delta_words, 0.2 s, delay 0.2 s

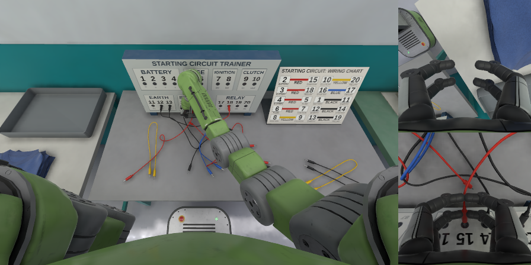R -35 694 507, 0 100 9, -100 0 -1, 0, tips 18 -6 129, 18 6 129, -18 10 131, -18 -11 131. L -641 617 146, 4 100 6, -90 1 45, 33, tips 19 24 131, 18 -24 131, -18 -24 131, -18 24 131. Base. Head 0 60. Camera 1593, 0 87 50, 100 0 0

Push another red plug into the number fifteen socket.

R left 1 up 5 away 13 tipaway 0t500516487i500477481m500473479r500529477 L away 1 close 1t500500500i500500500m500500500r500500500 B500500500
